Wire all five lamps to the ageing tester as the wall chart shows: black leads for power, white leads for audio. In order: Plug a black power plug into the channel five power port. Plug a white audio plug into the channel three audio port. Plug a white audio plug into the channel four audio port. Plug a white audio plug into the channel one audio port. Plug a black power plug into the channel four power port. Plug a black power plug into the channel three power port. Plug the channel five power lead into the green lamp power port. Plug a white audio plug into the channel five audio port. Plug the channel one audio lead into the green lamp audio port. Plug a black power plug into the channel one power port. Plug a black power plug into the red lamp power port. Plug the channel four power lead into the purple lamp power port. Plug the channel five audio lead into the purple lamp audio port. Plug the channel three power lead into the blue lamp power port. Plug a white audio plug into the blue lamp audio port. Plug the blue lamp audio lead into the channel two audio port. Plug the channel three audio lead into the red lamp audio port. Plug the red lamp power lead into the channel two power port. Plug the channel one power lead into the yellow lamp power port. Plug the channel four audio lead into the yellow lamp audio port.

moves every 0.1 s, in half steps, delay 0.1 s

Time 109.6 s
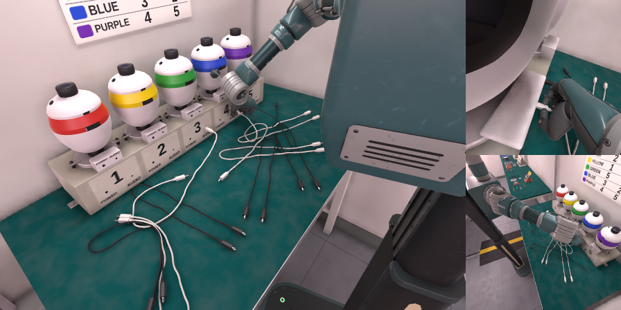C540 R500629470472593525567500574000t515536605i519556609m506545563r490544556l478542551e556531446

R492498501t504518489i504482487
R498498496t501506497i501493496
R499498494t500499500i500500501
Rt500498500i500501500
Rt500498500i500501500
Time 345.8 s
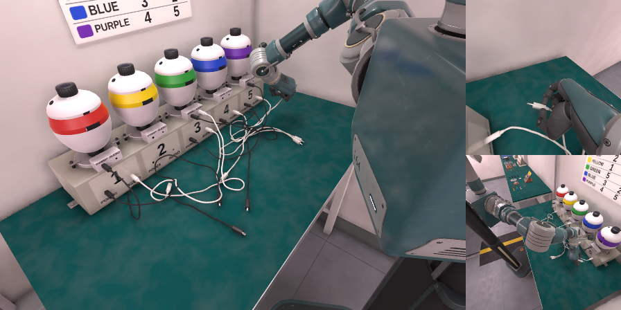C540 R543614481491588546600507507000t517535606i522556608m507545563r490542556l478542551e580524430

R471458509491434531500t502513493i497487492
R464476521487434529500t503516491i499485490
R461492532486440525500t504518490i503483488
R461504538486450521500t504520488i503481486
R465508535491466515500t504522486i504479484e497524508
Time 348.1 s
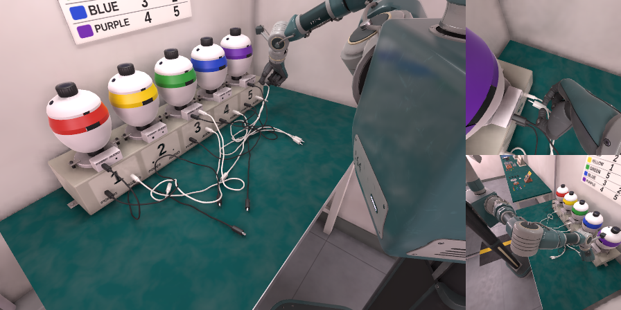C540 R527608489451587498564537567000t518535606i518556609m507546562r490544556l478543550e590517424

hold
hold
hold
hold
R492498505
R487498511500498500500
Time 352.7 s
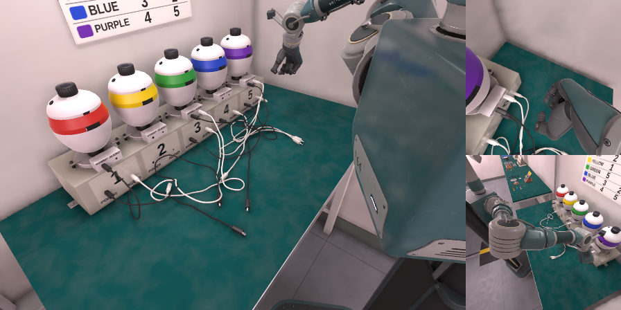C540 R538595484454589493561537570011t517529606i517566607m506543574r490541565l479539559e600508416

B500500499
B500501493
B501504480
B502507464
B503510449
B503512437
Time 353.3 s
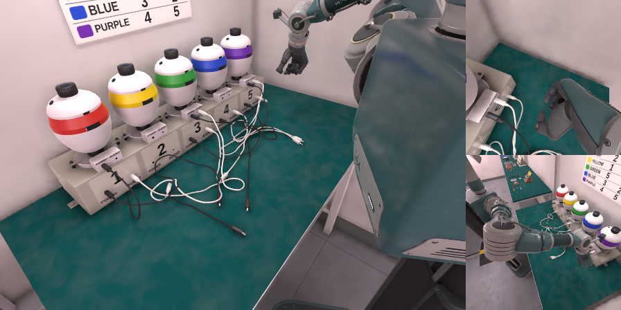C540 R546595484454589495564537567011t517529606i517566607m506543574r490540566l479539559e605508413

B504514428
B504514423
B505515420
B505515420
B505514424
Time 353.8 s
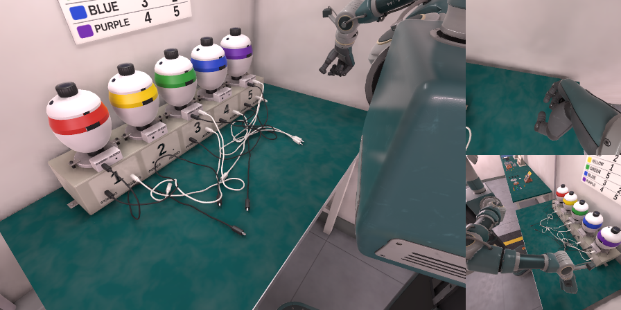C540 R587595477454589506579537549011t517529606i517566607m506543574r490540566l479539559e627508394

B504513431
B503511441
B502509452
B501506467
B501503482
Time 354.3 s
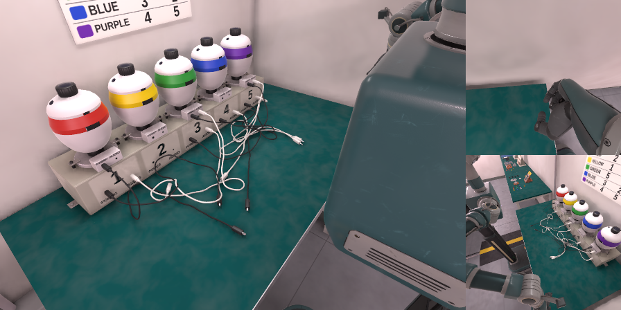C540 R622595462457589516588537530011t517529606i517566607m506543574r490540566l479539559e643508373

hold
hold
hold
hold
hold
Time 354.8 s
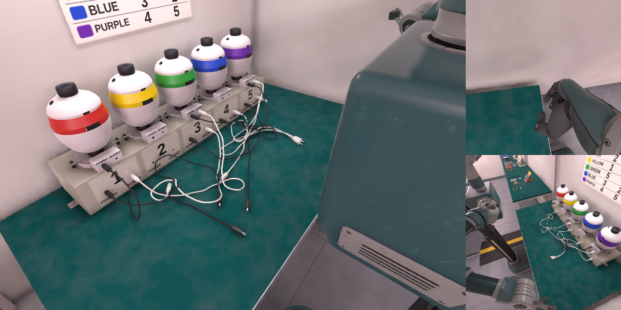C540 R627595460457589518589537527011t517529606i517566607m506543574r490540566l479539559e644508370

R479486492
R457476488500496500500
R422482479502484498500
R397496471504472498500
R380506467504462496500
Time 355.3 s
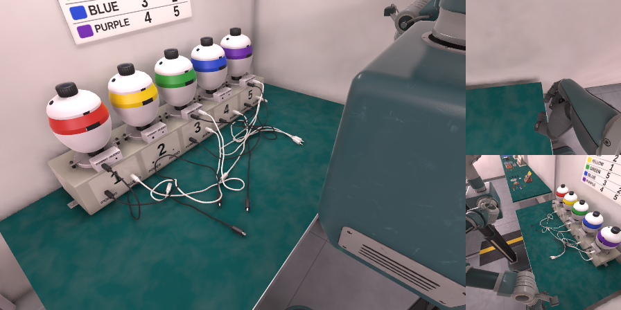C540 R620592458457589516588537531011t517529606i517566607m506543574r490540566l479539559e644506369

R376510467506456497500e496512518
R379512469506452497500e496520522
R381512469508448497500e494522527
R385512469508446497500e491520531
R384512467508444499500e489520533
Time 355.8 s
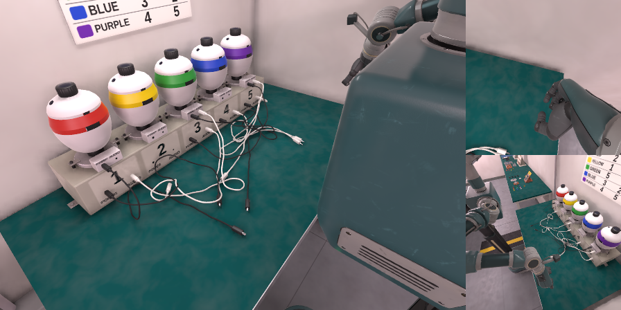C540 R590595449456590504571531563011t517529606i517566607m506543574r490540566l479539559e642508373

R390514464508442499500e489524533
R394514462510442501500e489524531
R398514457510440501500e489528531
R401516453508440503500
R403516449508440503500
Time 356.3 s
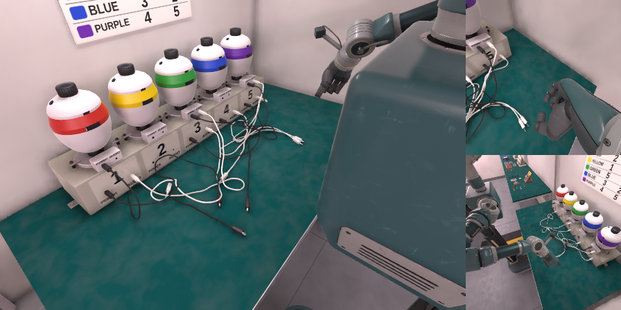C540 R563598440459591490532525592011t517529606i517566607m506543574r490540566l479539559e639514381

R408518444509440505500
R412518436509438505500
R417518431509438505500
R421518427509440507500
R426520423507440507500
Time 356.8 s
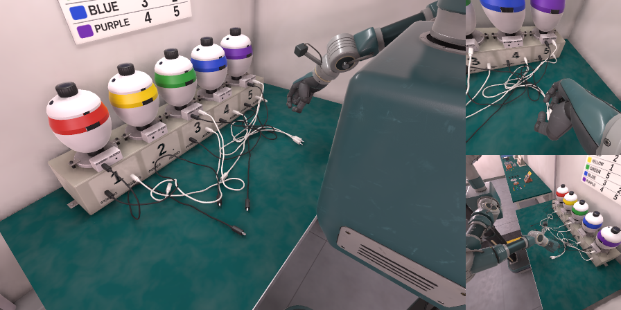C540 R540603425466591476480518596011t517529606i517566607m506543574r490540566l479539559e635521390

R432522416505440508500
R435524412505440510500
R441524407503442510500
R447524403503442510500
R450524398503444510500
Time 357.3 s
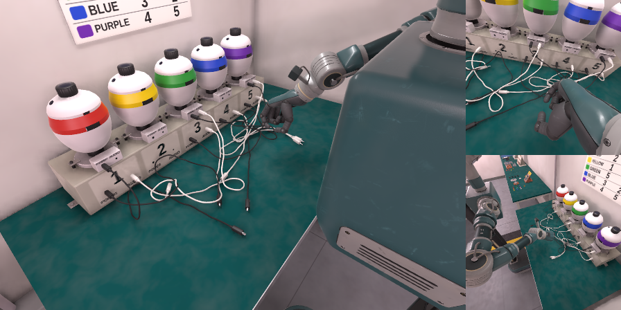C540 R524609404475590464434511574011t517529606i517566607m506543574r490540566l479539559e628530398

R452528394501444510500
R452530392499446508500
R452534392499450508500
R452540394501454508500
R454546400499458506500e436578522
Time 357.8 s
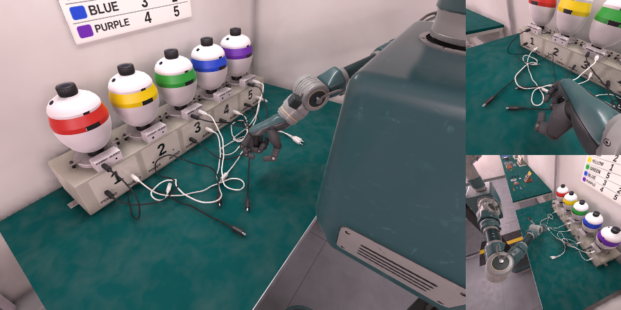C540 R512616379487589456407504536011t517529606i517566607m506543574r490540566l479539559e618546405

R465556423498466504500
R477560450498474504500
R492558475500486504500
R499546490500494502500
R500526496
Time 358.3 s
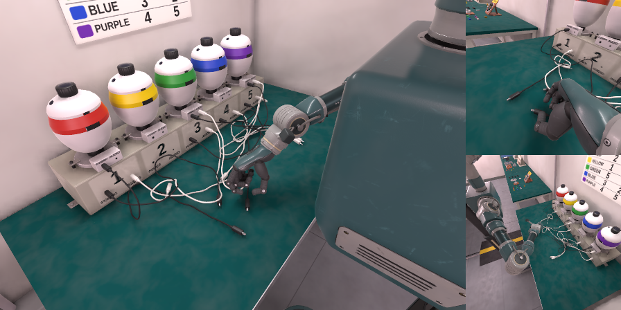C540 R505630362496588453400500509011t517529606i517566607m506543574r490540566l479539559e605563408

hold
hold
hold
R500504500502496500500
R500512502502494500500
R500520500
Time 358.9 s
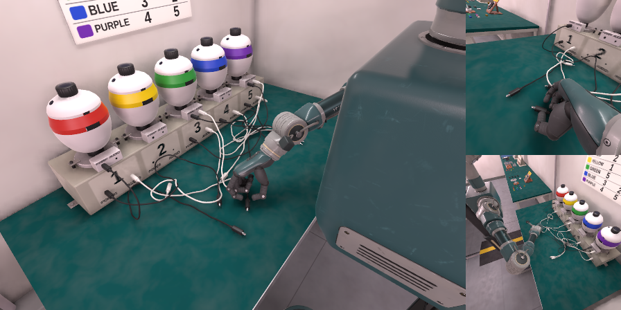C540 R505633362496588453400500508011t517529606i517566607m506543574r490540566l479539559e604564408

R500522498t500502500i500498500
R500520496t500504500i500495500
R500512498t500504500
Rt500503500i500495500
Ri500495500
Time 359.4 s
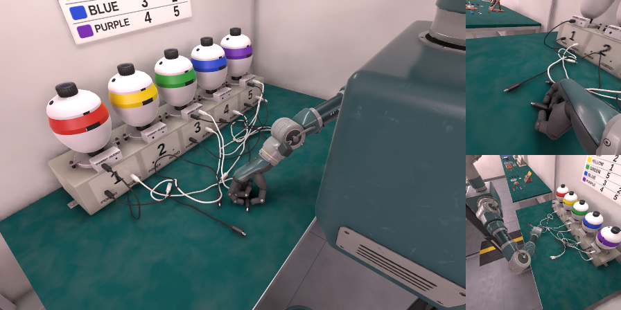C540 R505638363497588453400500506006t517532606i518562608m506543574r490540566l479539559e603566408

Rt500502500i501495500
Rt500502500i501495500
Rt500500499i500499499
R502500496t501504497i501495497m500500498r500500498l500500499
R502488496t501509496i501492495m500500497r500500497l500500497
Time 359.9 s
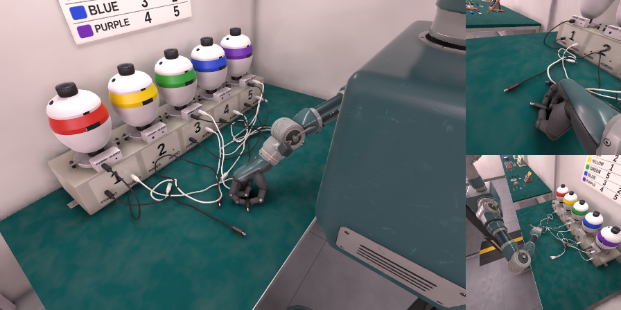C540 R504638363497588453400500506002t517533606i519557608m506543574r490540566l479539559e603566408

R500470496t501505498i501495498m500500497
R500446496t500504499m500500497r500500497l501500497
R500436496m500500497r500500497
R500452496m500500497l501501498
R500478496500498500500m500500497r500500497l500500498
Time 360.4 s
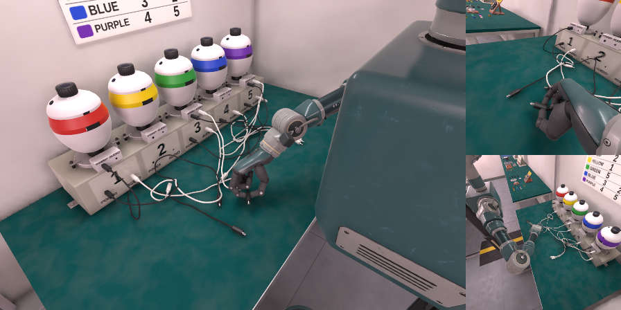C540 R505629363497588453400500506001t518534606i519557608m506544569r490540561l479540555e605562408

hold
Rm500500497r500501497l500500498
hold
Rm500500497l500501498
R500496500t501506497i501494497m500501498r499501499
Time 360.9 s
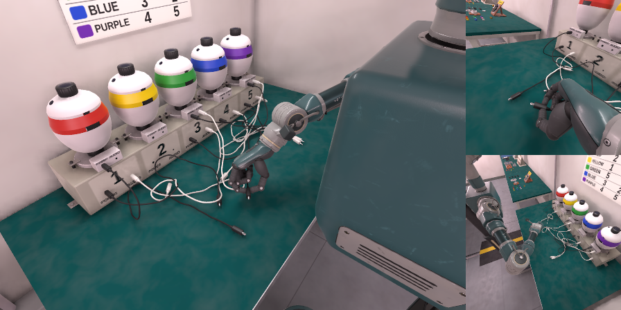C540 R505627363498588453400500506001t517534606i519557608m506544565r491541557l479540552e605561409

R501478510t501509495i501491495l500501499
R501456528500504500500t502510495i502490494r499502499
R503452558500520500500t501511495i502489494l500501500
R506462586500540498500
R507472600500556498500t501511495
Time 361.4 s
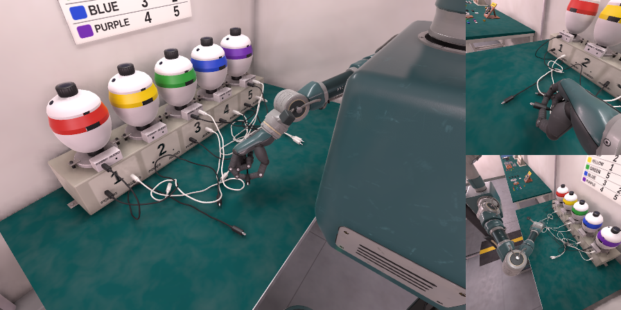C540 R505619371494588454401500514001t518535606i519557608m506545563r490543556l478542551e608556409

R507478596500566496500
R506482588500570496500t502512494i503488493
R506484584500572496500t502515492i503486491
R505484580500574498500t503517490i504484489
R505486576498576498500t502519488i504482487
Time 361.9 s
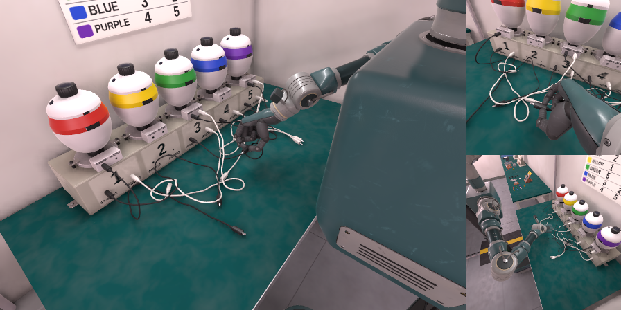C540 R506614395472588463424503565001t518535606i518557608m506545563r490543556l478542551e617548406

R505486574498576498500t503521486i505480485
R505488574498576496500t503523485i505478484
R503488572498576496500
R501488572498576498500i505478483e465530515
R499488572498576498500
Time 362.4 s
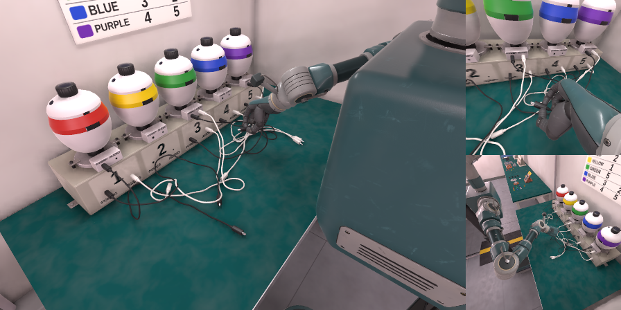C540 R507611417455588488486507599000t518536606i519556608m506545563r490543556l478542551e613552407

R499486574498574498500
R497488577496574498500
R494488581496574498500
R488490584498570498500
R482494582498564498500
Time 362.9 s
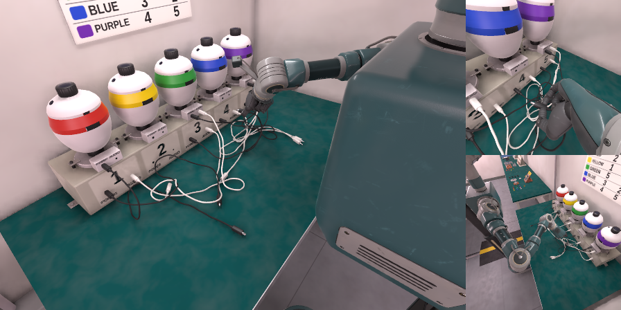C540 R506608437454588512542510590000t518536606i519556608m506545563r490543556l478542551e602560411

R466500569498554500500
R455508552498542500500e407522511
R453510537500526500500e423504511
R464506525500514498500t503521487i505480485e447492509
R481502512t503523485i505478483e474494504
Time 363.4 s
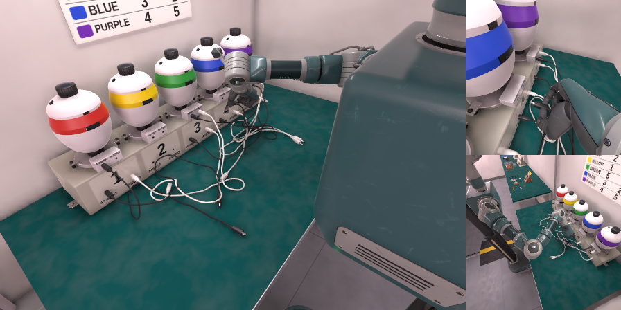C540 R497609452461589526572511569000t518536606i519556608m506545563r490543556l478542551e581566414

Rt502519488i504481486m500501499r500501499l500500499e490494503
R500498498t502515491i504484489m500501498r500501498l500501498
Rt501511495i502488493
Rt501510495
Rm500500501r500500501l501499501
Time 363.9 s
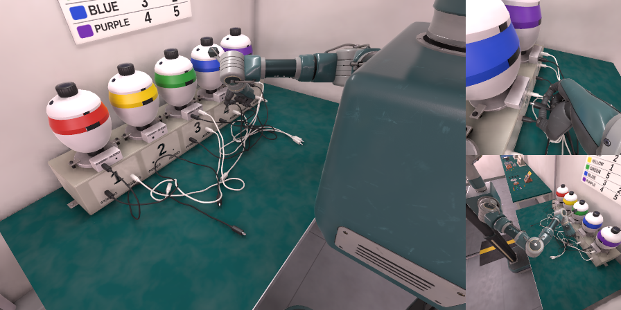C540 R496609453462589526572511568001t517535606i524556608m506546561r490544554l478543549e577565414

hold
hold
Rt503512493i496489492
R500498498498510498500
R500498496493526493500e458486506
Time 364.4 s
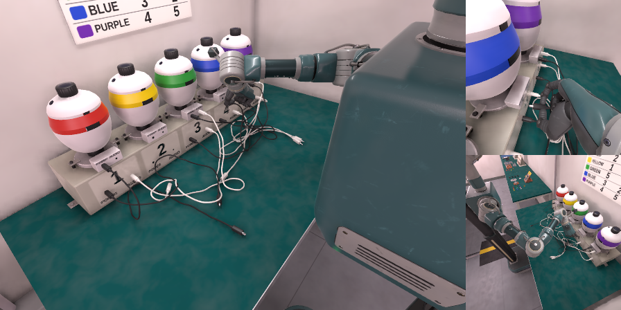C540 R496609454463589526574511567001t517535606i521556608m506546562r490544556l478542550e577565414

R500496496491538489500e441474510
R500492498489540487500t503513493e441468510
R502494498491530491500t503512494e456482504
R502496498495516494500t503513494
Rt503511494i501489493
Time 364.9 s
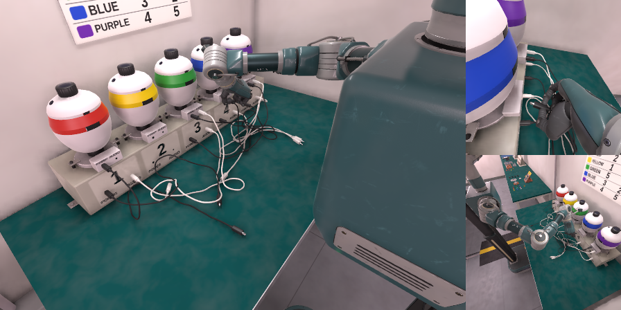C540 R496609453477593527589509544001t518535606i520556608m506546562r490544556l478542550e566560416

hold
hold
hold
hold
R502498498500476500500e525478508
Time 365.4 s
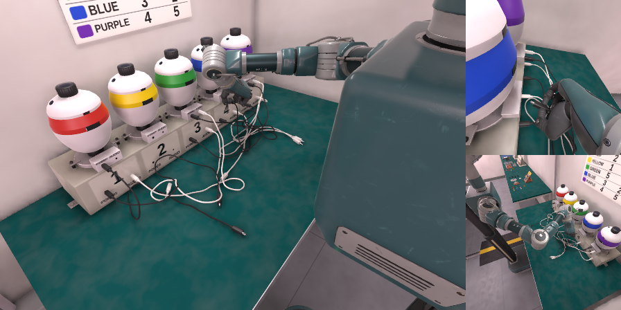C540 R497609453478594527589508544001t520535606i520556608m506546562r490544556l478542550e565560416

R504498500500454500500
R506496499498448500500t501513494i502488492
R504498500498454500500t501512494
R500498498500472500500t501511495i502490494
R500500498500488500500
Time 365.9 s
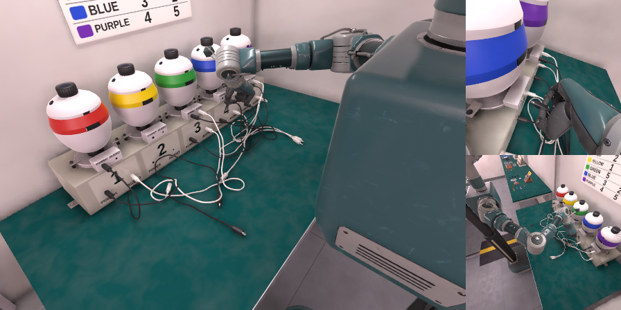C540 R497609454470594518569508571001t519535606i518556608m506546562r490544556l478542550e574556417

R498498496
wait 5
R502498498
hold
hold
R500498496
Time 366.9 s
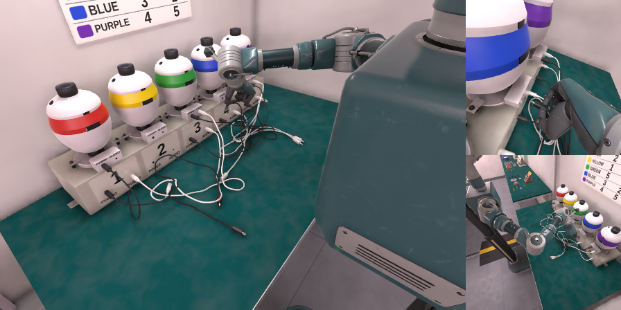C540 R497609454470594517568509573001t519535606i519556608m506546562r490544556l478542550e576556417

hold
R496498500502496500500
R487500509502492502500t500511495i502489493
R481500514502490504500
R483500510
R488498505
R490498505
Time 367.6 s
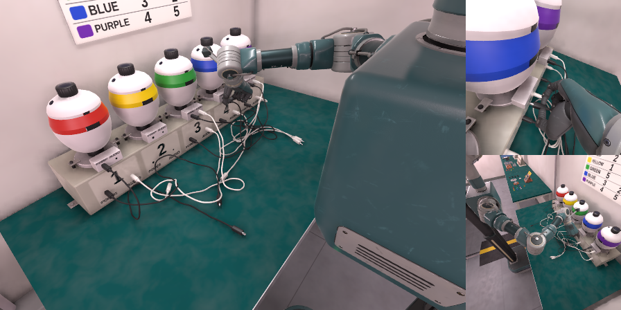C540 R494609456468593516564509576001t518535606i522556608m506546562r490544556l478542550e575556417

R494498505
Rt503513493i499487491
R496498500t504515492i500485490
Rt505518490i501483488
Rt505520488i503482486
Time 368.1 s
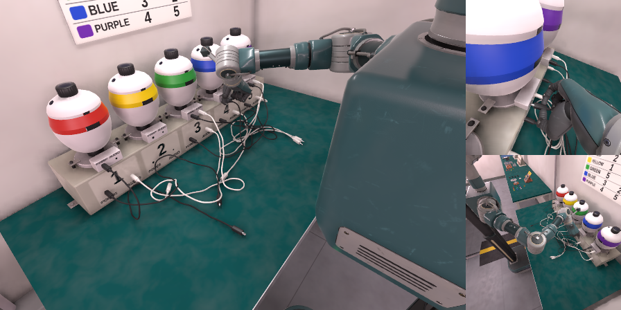C540 R493609457468593516564509576001t517535606i520556608m506546562r490544556l478542550e574556417

Rt505522487i505480485
R500498500t505524485i505479483
R505498493
R513498489
R520498480t504520487i505480485
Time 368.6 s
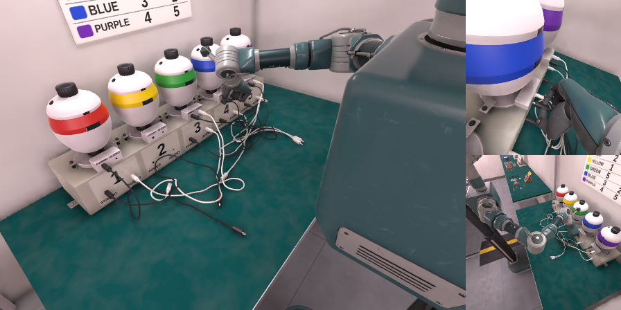C540 R493609457468593517564509576000t518536606i519556608m506546562r490544556l478542550e574556417

R522498480t503517490i504483488
R515498485t502512493i503487491m500500499r500500499l500501499
Rt501510495i502489493
hold
Rm500500501l500499501
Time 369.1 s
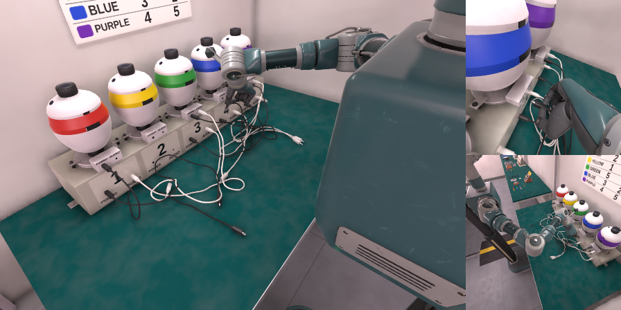C540 R496609454467593517564509576001t519535606i519556608m506546562r490543555l478543550e578555417

hold
hold
R502498496493514493500
R502498496489526485500
R497498494491524487500t502512494i500487491r500500501
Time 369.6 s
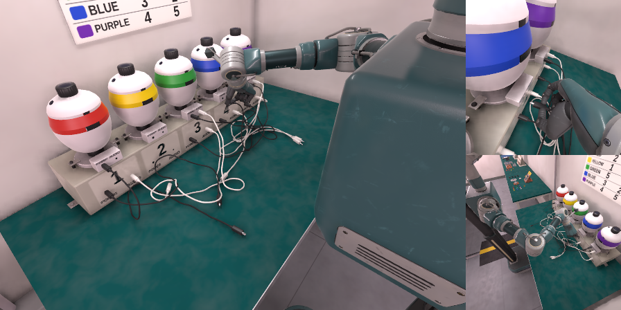C540 R497609454469594516566509574001t519535606i522556608m506546562r490543555l478542550e577556417

Rt502511495i499488492
hold
Ri502489493l501500500
R502498498
hold
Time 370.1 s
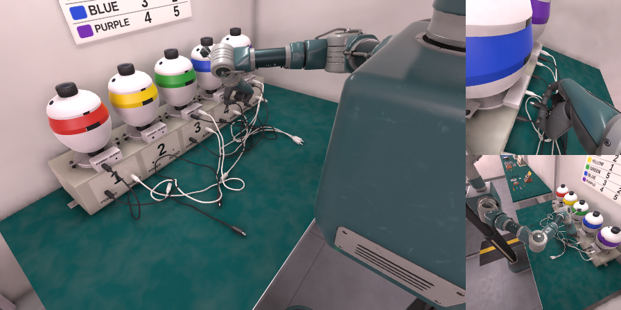C540 R497609453476596515574508566001t519535606i520556608m506546562r490543556l478542551e571556417

hold
R502498498505484506500
R502500498507472509500
R506500497507476507500t501512494
hold
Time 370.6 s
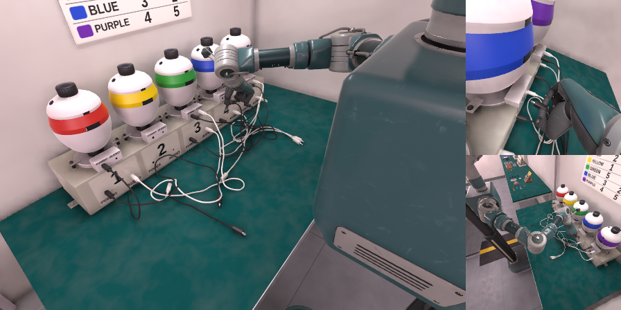C540 R497609453472595515568508573001t519535606i519556608m506546562r490543556l478542551e575556417

Rt501511495
hold
hold
hold
R491498507
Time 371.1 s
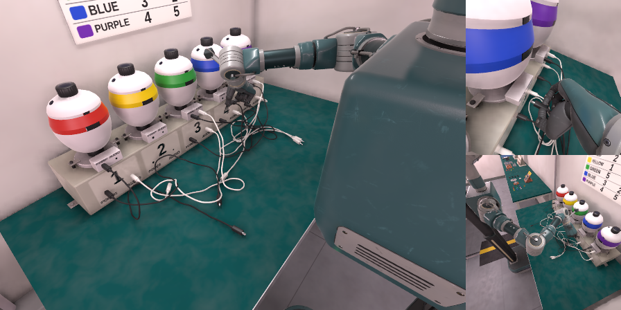C540 R497609453470594515564508576001t519535606i519556608m506546562r490543556l478542551e577555417

R481498514
R479498514500502500500
R487498507
R490498505
R492498505
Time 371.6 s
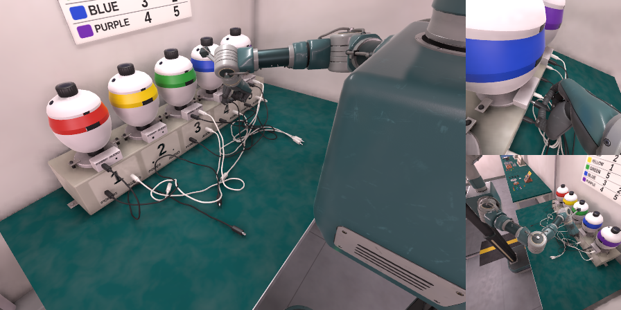C540 R493609456471594515565508576001t519535606i519556608m506546562r490543556l478542551e573556417

R494498503
Rt502513493i503487492
Rt502516491i503485490
Rt502518490i504483488
Rt503520488i505481486
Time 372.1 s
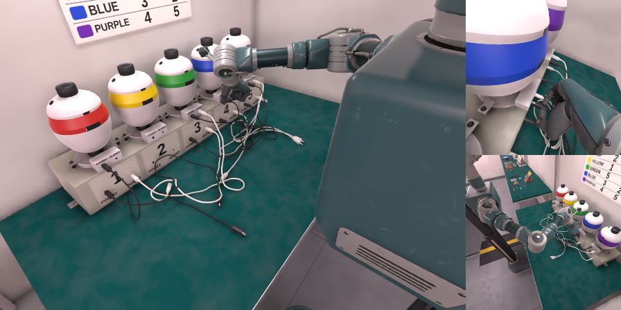C540 R493609457470594515565508576001t518535606i519556608m506546562r490543556l478542551e572556417

R494498501t503523484i505478483
R488498505
R484498505
R484496505t503523485
R486496503
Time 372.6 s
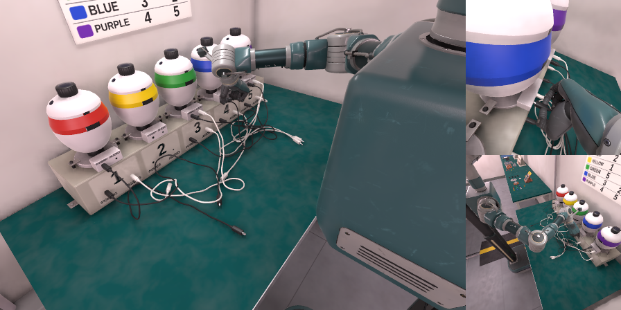C540 R492610458471594515565508576000t517536605i519556608m506546562r490543556l478542551e571556417

R484496505
hold
hold
hold
R488496501
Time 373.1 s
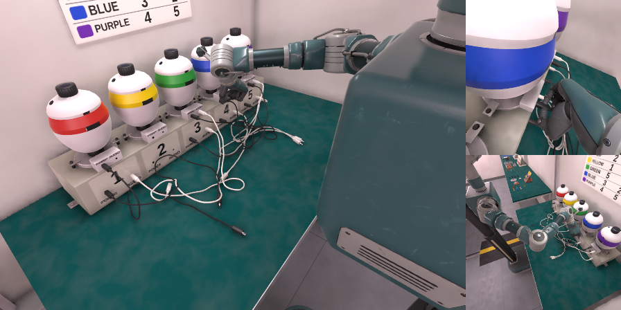C540 R491610458471594515565508575000t516536605i519557608m506546562r490543556l478542551e569556417

hold
hold
R496496496t503517489i504482488
R501496492t501506497i501493497
R503498492t500499500i500500501
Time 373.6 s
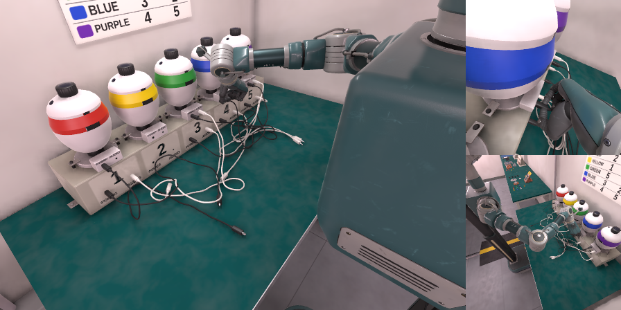C540 R491609458470594515565508575000t517536605i518557608m506546562r490543556l478542551e570556417

Ri500501500
Rt499498500i500501499
R501496492t500497501i500501499
R511474489t500494501i500505499m500499502r500499501l500499501
R524450480i499505499m500498506r500500503
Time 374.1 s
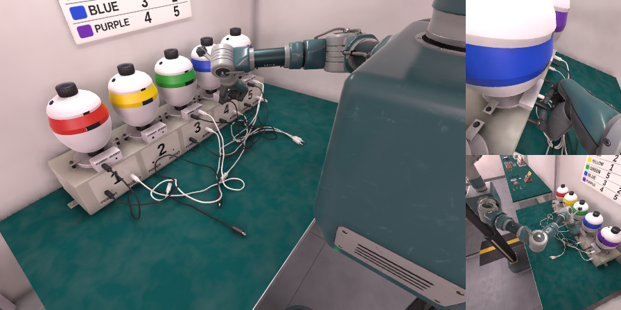C540 R491609458470594515565508576005t516533606i518560608m506546563r490543556l478542551e571556417

R553438461t501498500i500505499m500498507r500499504l501498505
R575444441i500501500m500499507r500497505l501499504
R582460434m500500506r500498506
R573474439r500500503l500500502
R554488453r500500502
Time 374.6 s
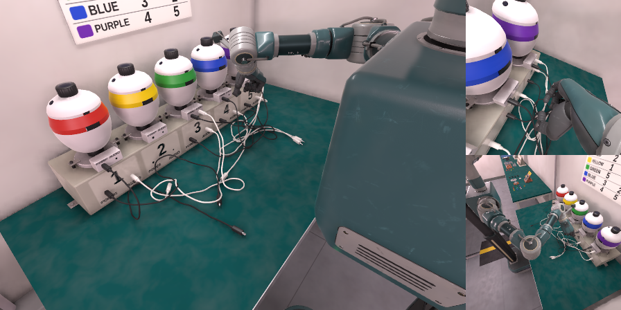C540 R506596446470594516565508576009t517530606i518565608m506543573r490540563l479540556e585550417

R539496466498500498500r500500502l500500502
R520500480
Rr500500502l500500502
hold
hold
